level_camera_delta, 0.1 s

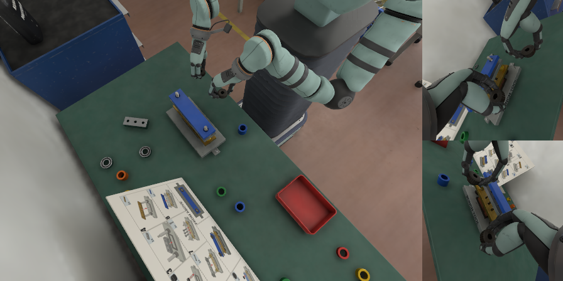R -66 625 505, 0 100 0, -39 0 -92, 25, tips 13 19 104, 20 57 105, 6 56 105. L 9 598 397, 0 100 0, 98 1 19, 25, tips 13 -19 104, 20 -57 105, 5 -57 105. Base. Camera 1560, -4 93 36, 100 5 0

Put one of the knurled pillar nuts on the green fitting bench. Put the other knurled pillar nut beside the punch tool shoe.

R502550502501501500485t501516496i499490497m500493498 L504546509500504500485t501486496i499508498m500507498 B500500500
